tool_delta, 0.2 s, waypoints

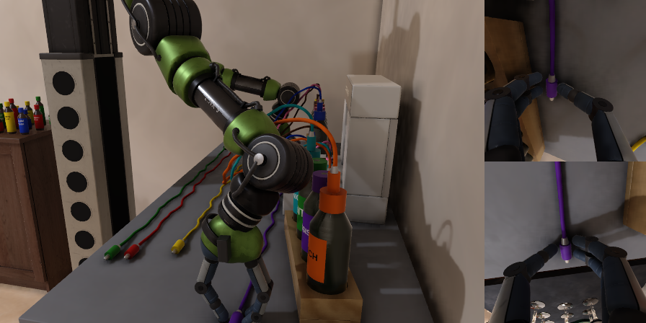R -9 376 466, 5 99 -11, 97 -7 -23, 23, tips 0 -20 146, 12 19 147, -12 19 146. L 154 382 1278, 29 96 5, -94 28 22, 22, tips 0 -4 139, 12 -43 147, -12 -42 147. Base. Camera 396, 0 29 96, 100 0 0

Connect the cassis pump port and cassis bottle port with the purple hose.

R501500504501500499501t500499499i500500500m500500500 L501503506500500500499t500500500i500500500m500500500 B500500500
